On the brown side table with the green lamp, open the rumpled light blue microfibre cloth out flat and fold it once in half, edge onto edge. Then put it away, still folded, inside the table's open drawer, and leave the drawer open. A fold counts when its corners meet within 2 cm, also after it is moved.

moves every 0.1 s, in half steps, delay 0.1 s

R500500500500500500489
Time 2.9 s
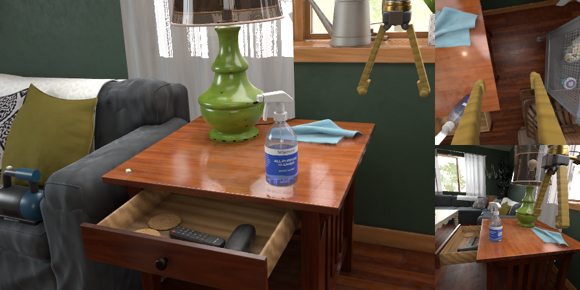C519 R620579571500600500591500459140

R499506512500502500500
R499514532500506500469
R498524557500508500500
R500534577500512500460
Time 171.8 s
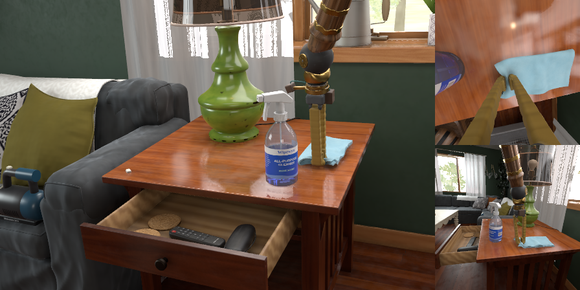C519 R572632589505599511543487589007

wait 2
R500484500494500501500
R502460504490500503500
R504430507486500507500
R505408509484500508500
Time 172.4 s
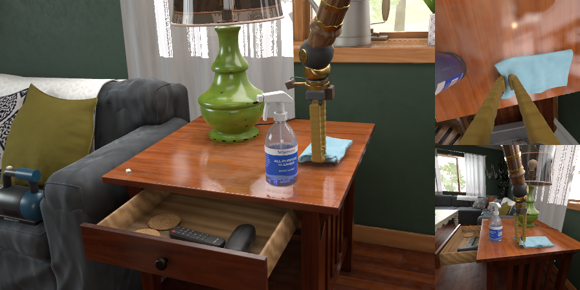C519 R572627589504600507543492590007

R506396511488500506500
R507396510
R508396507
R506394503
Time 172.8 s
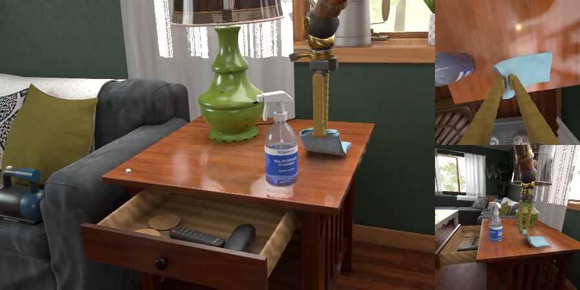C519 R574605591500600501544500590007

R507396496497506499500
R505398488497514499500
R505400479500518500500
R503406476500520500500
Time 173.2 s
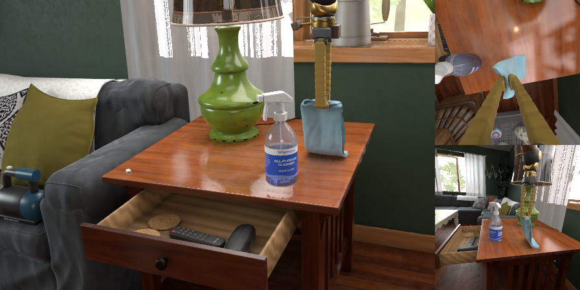C519 R575583590500600500549500587007

R503426480498516501500
R502450486497512499500
R503474492
hold
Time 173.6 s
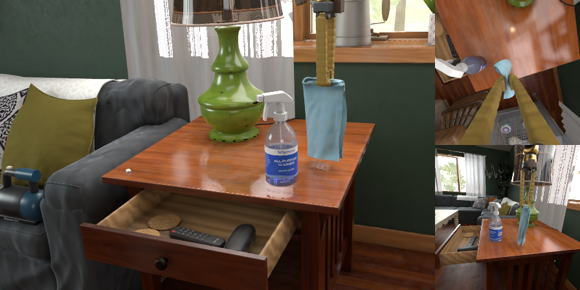C519 R575568586500600500558500581007

R500500500
hold
hold
R500500500
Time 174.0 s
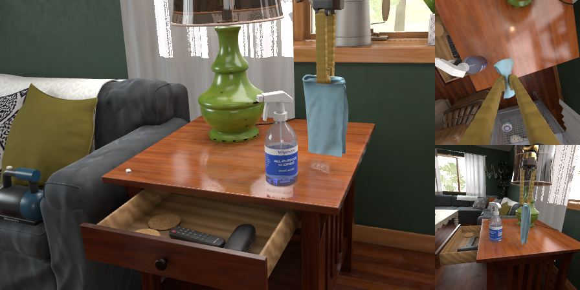C519 R575568586500600500558500581007

hold
hold
hold
hold
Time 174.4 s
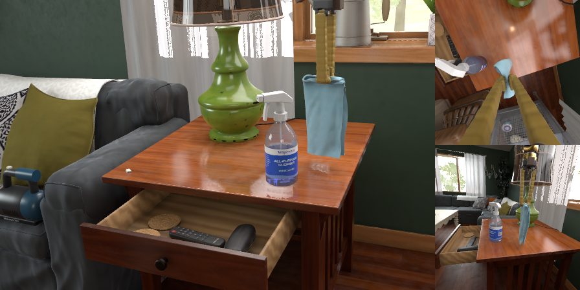C519 R575568586500600500558500581007

hold
hold
hold
hold
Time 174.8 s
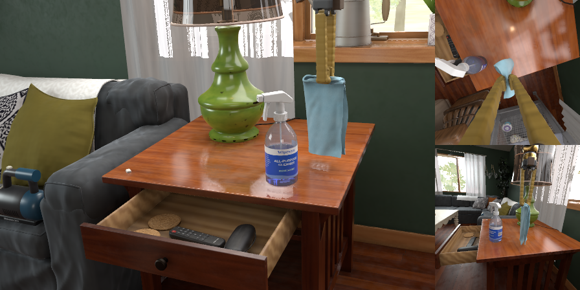C519 R575568586500600500558500581007

hold
hold
hold
hold
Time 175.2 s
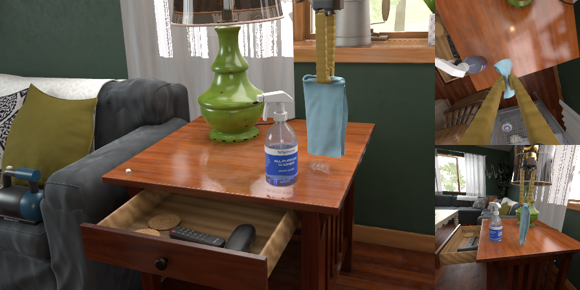C519 R575568586500600500558500581007

hold
hold
hold
hold
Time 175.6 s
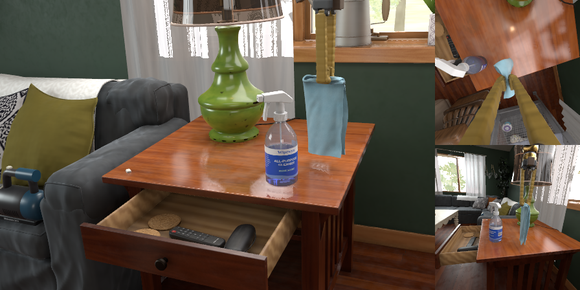C519 R575568586500600500558500581007

hold
hold
hold
hold
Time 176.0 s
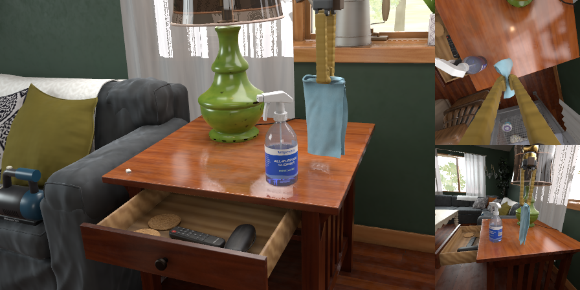C519 R575568586500600500558500581007

hold
hold
hold
hold
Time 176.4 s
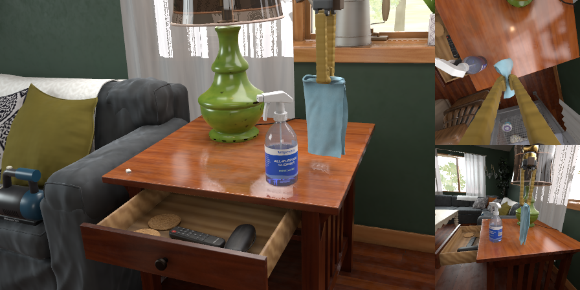C519 R575568586500600500558500581007

hold
R506500477500510500500
R513500451500518500500
R516498422500526500500
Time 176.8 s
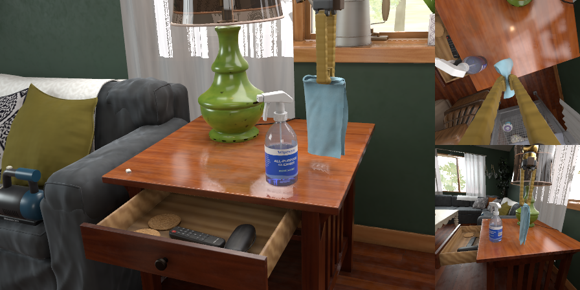C519 R576568582500600500562500578007

R514498402500532500500
R507500393500536500500
R497500391498538501500
R485500393498536501500
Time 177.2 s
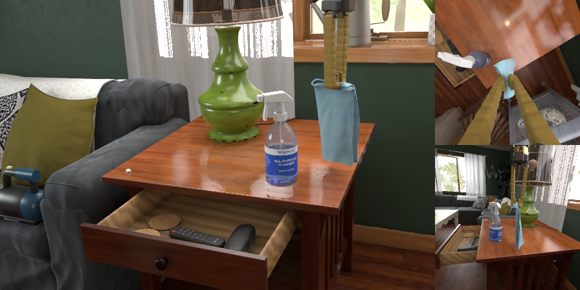C519 R578569562500600501579499562007

R474498394497536499500
R459500400497536499500
R446500406498536501500
R431500416498538501500
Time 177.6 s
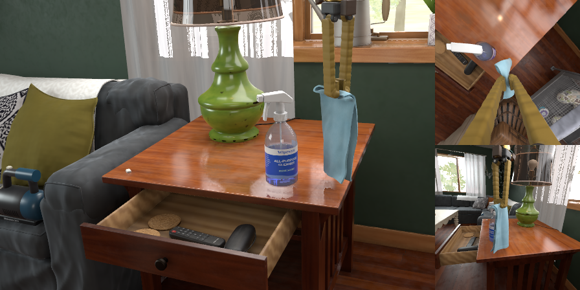C519 R571569540501600501592499538007

R420500425496538502500
R409500439496536502500
R403500453496536502500
R404500471496534502500
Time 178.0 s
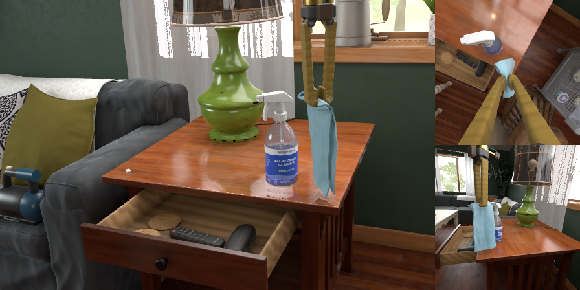C519 R551569524501600501600499509007

R407500486499532503500
R403502496499532503500
R398506499499534503500
R403520496499536503500
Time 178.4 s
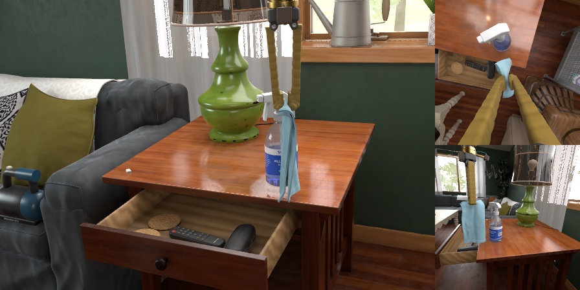C519 R533569522501600501599499487007

R416536490499532503500
R434556482499526503500
R446570479500520504500
R449574484500516504500
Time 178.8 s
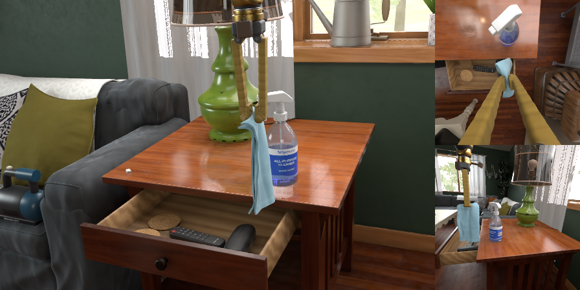C519 R516579519502600500594498466007

R445570495499514503500
R437562508
R428550522501504502500
R424542531
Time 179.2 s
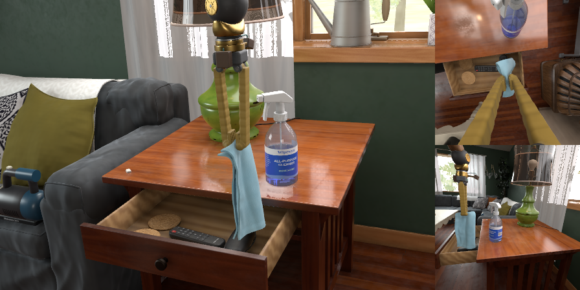C519 R503593519501600499591499459007

R422540532
R422544532
R423548534
R423552534
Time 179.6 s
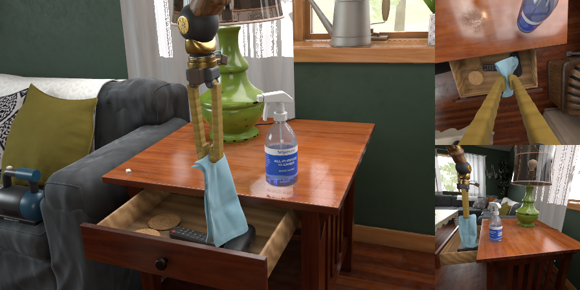C519 R486603526501600499591498458007

R425554533
R430556530
R435558527
R439560525
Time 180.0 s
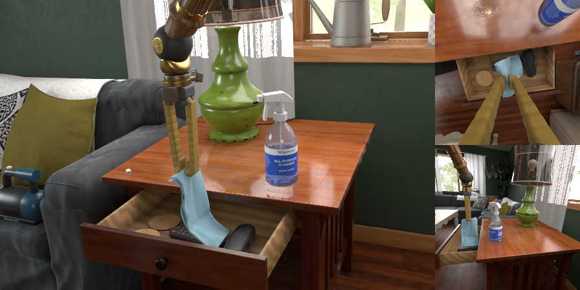C519 R471614533501600499591498458007

R442564523
R444564523
R444564523
R448562521
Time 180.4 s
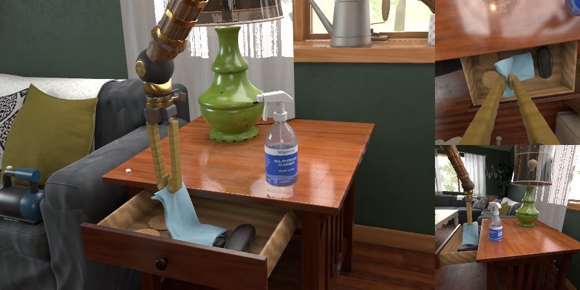C519 R458628538501600499591499459007

R454558520
R457554518
R459552517
R460552514
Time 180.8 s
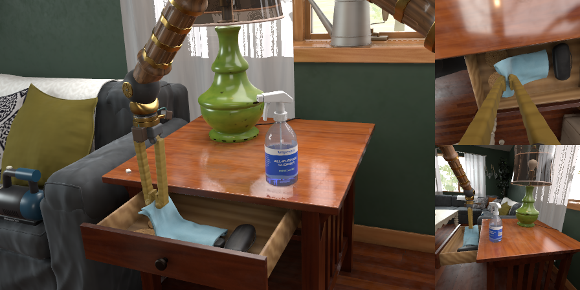C519 R448641542501600499591499458007

R462550513
R468544512
R474538511
R481530510
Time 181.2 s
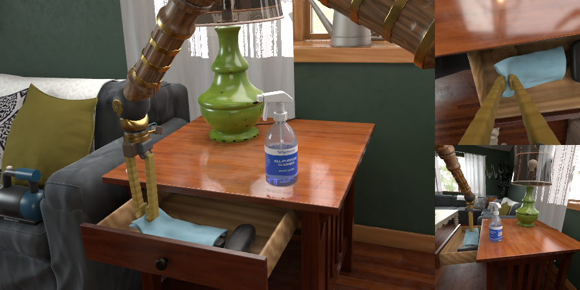C519 R440651545501600500591499459007

R484526508501500502500
R491512505
hold
R500498500
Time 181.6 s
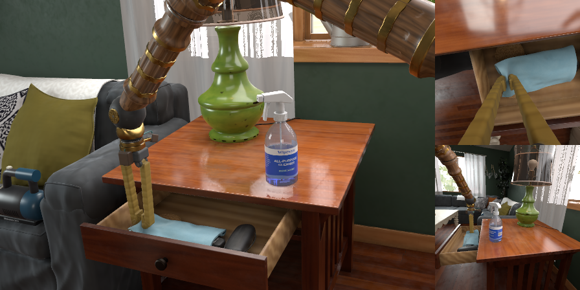C519 R438656547501600500591499459007

hold
R500500500500500500527
hold
hold
hold
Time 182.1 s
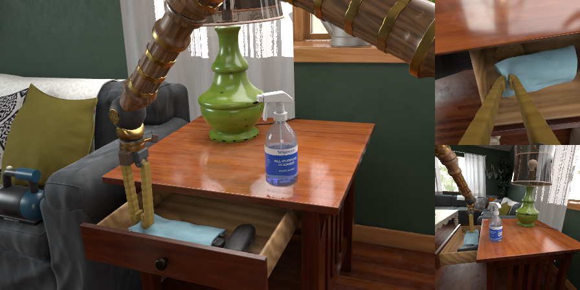C519 R438656546501600500591499459007

hold
hold
hold
hold
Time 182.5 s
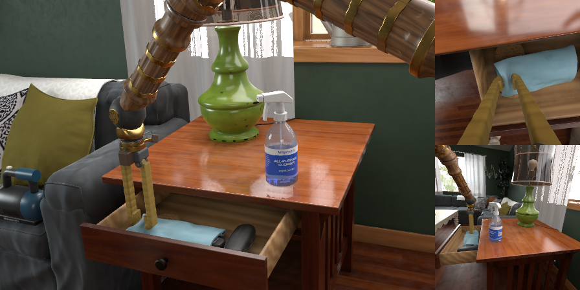C519 R438656547500600500591500459034

R500494500
R500476500
R502452499500500500505
R504428500
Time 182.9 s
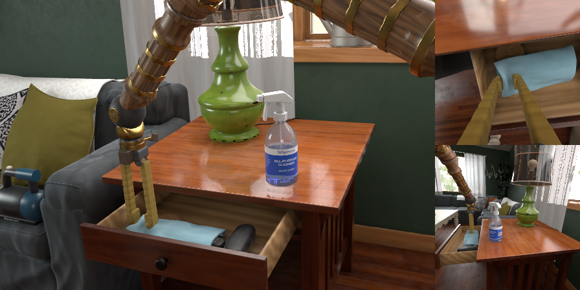C519 R438652547500600500591500459034

R507414501500500500506
R513406502
R522402502
R531400504
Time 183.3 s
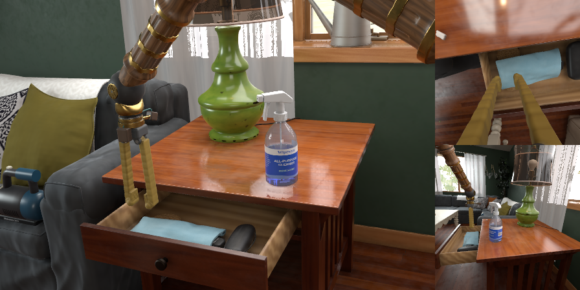C519 R440634547500600500591500459040

R537398506
R539398506
R539402505
R531422504
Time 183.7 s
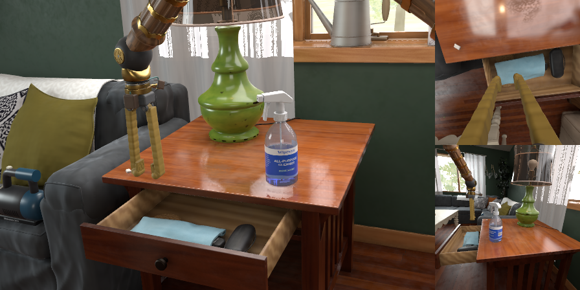C519 R448612548500600500591500459040

R522448502
R510474502
hold
hold
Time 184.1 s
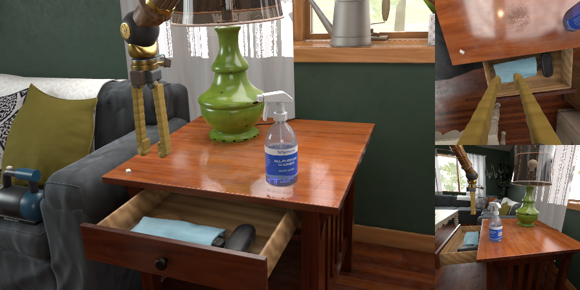C519 R451603549500600500591500459040

hold
hold
hold
hold
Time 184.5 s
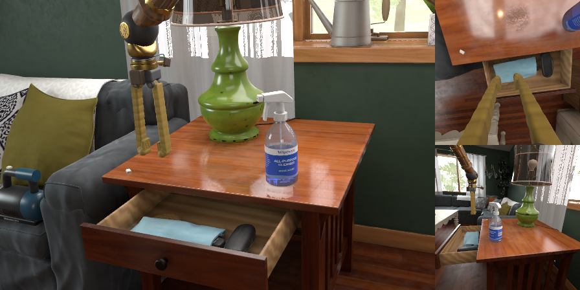C519 R451603548500600500591500459040

hold
hold
hold
hold
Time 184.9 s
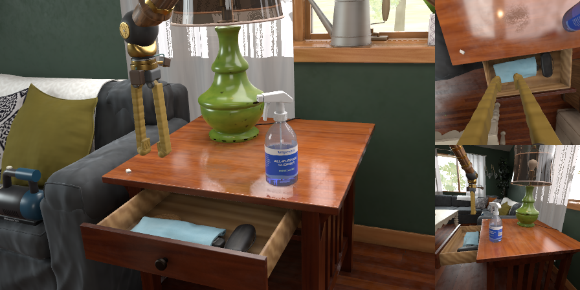C519 R451603548500600500591500459040

hold
hold
hold
hold
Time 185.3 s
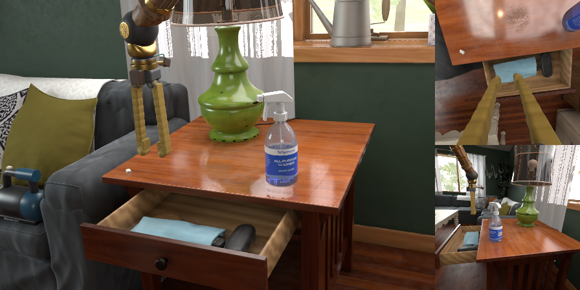C519 R451603548500600500591500459040

done
